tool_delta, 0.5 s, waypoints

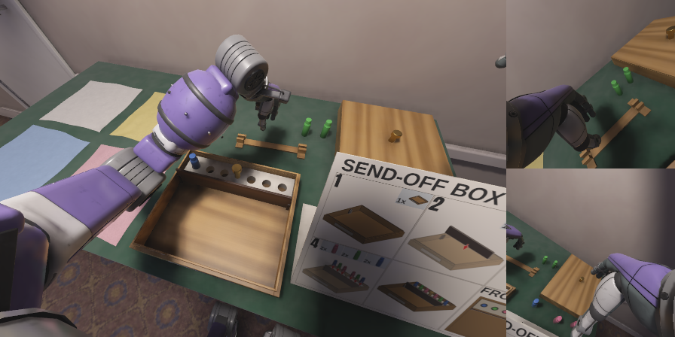R 306 120 195, 0 100 0, 31 0 95, 96, tips 15 -12 123, 21 106 124, 4 106 125, -13 107 122. L 38 366 416, -1 100 -1, -43 -1 -91, 33, tips 14 -23 124, 24 -71 125, 6 -71 125, -10 -40 66. Base. Head 18 55. Camera 1263, 0 82 57, 100 0 0

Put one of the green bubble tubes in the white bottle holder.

R500500500500500500500 L593391508501501509500t500499500i500500500m500500500r500500500 B500500500
